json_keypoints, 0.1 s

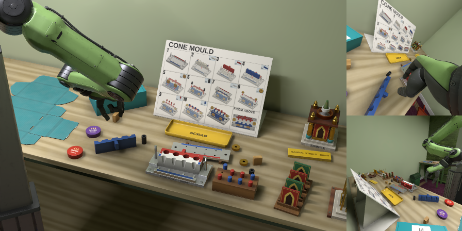R 177 -442 163, -9 -11 -99, -11 -99 12, 17, tips 15 24 125, 15 69 125, 7 44 74, -10 40 66. Base. Camera -1244 -92 1180, 76 -30 -57, -37 -93 1
{"arm": {"points": [187.8, -428.7, 282.2, 179.6, -423.9, 161.1, 175.3, -460.7, 165.7], "thumb": [14.7, 24.3, 124.7], "index": [15.2, 69.3, 125.4], "middle": [6.6, 43.8, 74.4], "ring": [-9.9, 40.1, 65.7]}, "base": [0.0, 0.0, 0.000]}

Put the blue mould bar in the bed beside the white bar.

{"arm": {"points": [187.7, -428.4, 260.6, 179.5, -423.7, 139.5, 175.2, -460.5, 144.1], "thumb": [14.9, 23.8, 124.8], "index": [15.1, 68.9, 125.3], "middle": [6.6, 43.8, 74.5], "ring": [-10.0, 40.5, 65.1]}}
